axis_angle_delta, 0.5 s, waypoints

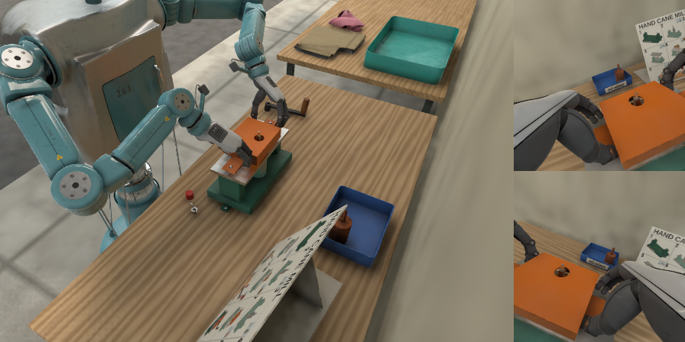R 460 7 157, 0 41 -91, 100 -8 -4, 54, tips 15 12 124, 21 81 125, 4 82 125. L 460 176 156, 0 -41 -91, -100 -9 4, 54, tips 15 -12 124, 21 -81 125, 4 -81 125. Base. Camera 861 -609 797, -35 63 -69, 87 49 1

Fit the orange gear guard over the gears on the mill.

right position: -0.3 0.7 -1.3; rotation: 1.00 0.08 0.02 0.8; gripper: 5.4; thumb: 1.5 0.0 0.1; index: 0.1 -0.1 0.0; middle: 0.0 0.0 0.0
left position: -0.2 -0.8 -1.3; rotation: -1.00 -0.05 0.06 0.9; gripper: 5.3; thumb: 1.6 -0.1 0.0; index: 0.1 0.1 0.0
base: 0.0 0.0 0.0
